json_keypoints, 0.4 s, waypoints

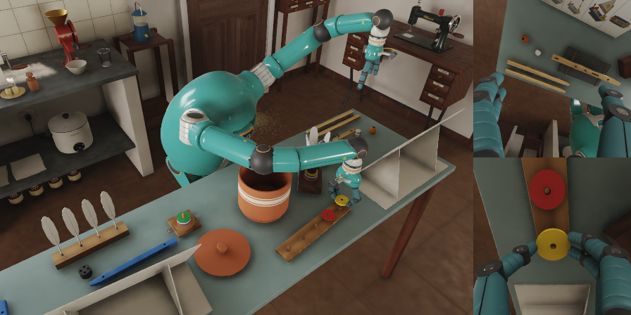R 631 -73 59, 0 0 -100, -96 30 0, 40, tips 0 -28 145, 12 28 146, -12 28 146. L 505 352 318, -1 0 -100, 0 -100 0, 126, tips 0 75 145, 12 -74 147, -12 -74 147. Base. Camera 837 -1033 1007, -44 63 -64, 82 58 0
{"right": {"points": [631.1, -73.1, 178.5, 659.4, -81.7, 58.4, 602.3, -64.0, 58.6], "thumb": [0.0, -28.4, 145.3], "index": [11.5, 28.4, 146.4], "middle": [-11.5, 28.5, 146.4]}, "left": {"points": [505.5, 351.6, 437.8, 504.8, 279.0, 317.5, 504.6, 425.1, 318.0], "thumb": [0.0, 75.1, 145.4], "index": [11.5, -74.1, 146.5], "middle": [-11.5, -74.1, 146.5]}, "base": [0.0, 0.0, 0.000]}

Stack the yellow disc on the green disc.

{"right": {"points": [680.5, -120.4, 263.0, 700.9, -127.9, 142.9, 658.1, -114.6, 143.2], "thumb": [0.0, -18.5, 143.0], "index": [11.5, 20.4, 144.6], "middle": [-11.5, 20.5, 144.6]}, "left": {"points": [505.6, 351.6, 437.7, 504.9, 279.0, 317.5, 504.7, 425.1, 318.0]}, "base": [-0.1, 0.2, 0.000]}
